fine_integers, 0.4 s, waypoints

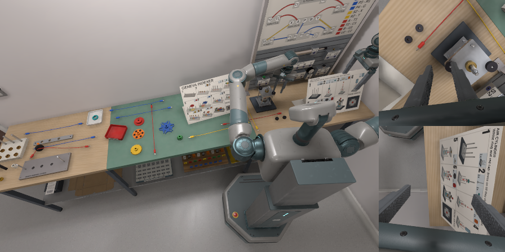R 484 -472 346, 0 0 -100, 100 0 0, 128. L 586 -117 195, 0 0 -100, 46 89 -1, 38. Base. Camera -378 445 1192, 58 6 -82, -2 -100 -8
48365,-47243,34626,-22204,-22185,52,12800,58600,-11726,19474,-7409,-30529,81,3763,0,0,0

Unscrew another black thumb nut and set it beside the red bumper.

48381,-47255,34618,-22202,-22184,53,12800,60318,-10529,18608,-9867,-29773,-49,3763,1,3,3
